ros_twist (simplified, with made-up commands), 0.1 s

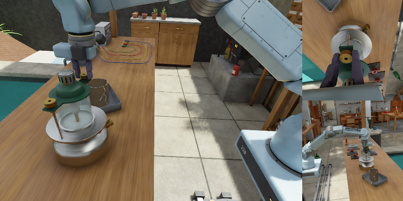R 694 -127 234, 0 0 -100, -100 5 0, 25. Base. Camera 504 343 460, -1 -84 -55, -100 -2 5

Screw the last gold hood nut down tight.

twist: {linear: {x: 0.005, y: 0.011, z: 0.000}, angular: {x: 0.00, y: 0.00, z: -1.87}}
gripper: {position: 0.015}
cmd_vel: {linear: {x: 0.000, y: 0.000}, angular: {z: 0.00}}
